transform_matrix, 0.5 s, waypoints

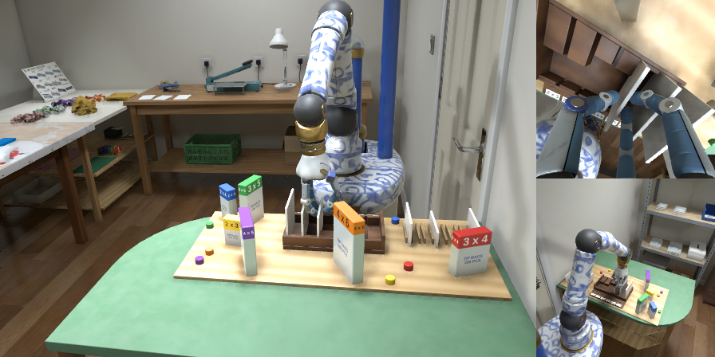R 462 -38 93, 1 7 -100, -1 -100 -7, 17, tips 0 -19 146, 13 8 145, -13 9 146. Base. Camera 1473 51 596, -91 -19 -38, -18 98 -5
matrix: 1.000 -0.010 0.011 0.462 -0.011 -0.998 0.065 -0.038 0.011 -0.066 -0.998 0.093; gripper: 0.017; thumb: 0.000 -0.019 0.146; index: 0.013 0.008 0.145; middle: -0.013 0.009 0.146
base: 0.000 0.000 0.000

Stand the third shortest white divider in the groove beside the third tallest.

matrix: 1.000 -0.010 0.011 0.462 -0.011 -0.998 0.065 -0.040 0.011 -0.066 -0.998 0.094; gripper: 0.021; thumb: 0.000 -0.019 0.147; index: 0.016 0.009 0.146; middle: -0.017 0.010 0.147
